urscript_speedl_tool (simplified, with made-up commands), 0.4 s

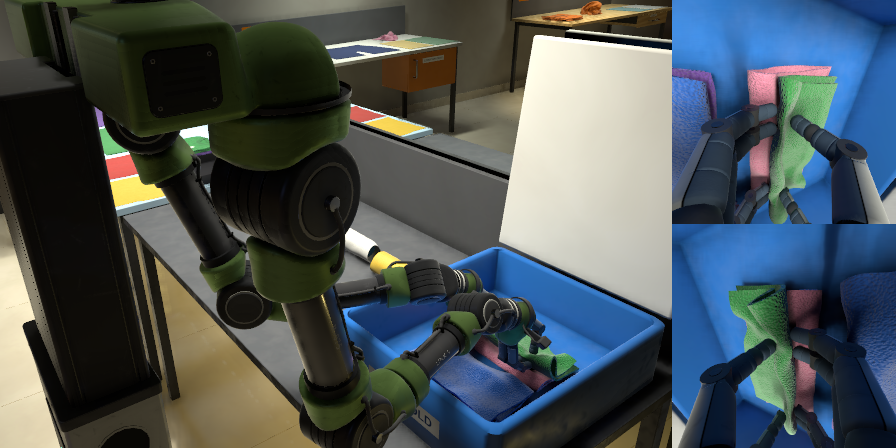R 357 774 1001, 37 89 26, -73 45 -51, 16, tips 0 -17 145, 12 15 146, -12 17 146. L 282 774 1114, 37 89 26, 73 -45 51, 14, tips 0 16 144, 12 -16 146, -12 -15 146. Base. Camera 1644, -2 42 91, 100 4 0

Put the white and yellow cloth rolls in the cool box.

right: speedl(in_tool([-0.002, 0.027, -0.012, -0.57, -0.01, -0.02]), a=5)
right: rq_move(187)
right: set_thumb([0.000, 0.001, -0.001])
right: set_index([0.000, 0.002, 0.000])
right: set_middle([0.000, 0.001, -0.001])
left: speedl(in_tool([0.000, -0.025, -0.014, 0.57, -0.01, -0.01]), a=5)
left: rq_move(187)
left: set_thumb([0.000, 0.002, 0.002])
left: set_index([0.000, 0.001, 0.003])
left: set_middle([0.000, -0.002, 0.003])
set_base([0.000, 0.000, 0.000])
